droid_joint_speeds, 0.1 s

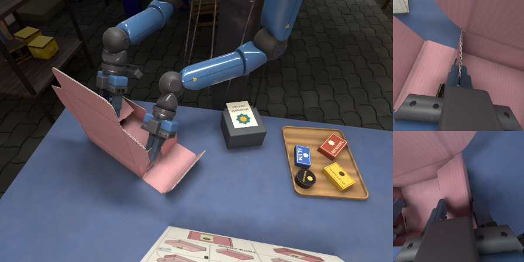R joints -14 -11 107 3 -62 14, 474 -107 72, 53 18 -83, 4 -98 -19, 53. L joints -29 -7 92 -34 -55 52, 495 102 33, 67 16 -73, 20 -98 -3, 6. Torso joints 741. Base. Camera 722 452 638, -50 -39 -77, -63 78 2

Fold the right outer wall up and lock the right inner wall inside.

[-0.22, 0.10, -0.30, -0.68, 0.03, 0.21, 0.44, -0.01, 0.00, 0.00, -0.01, -0.01, 0.01, 1.00, 0.000, 0.000, 0.000, 0.00]
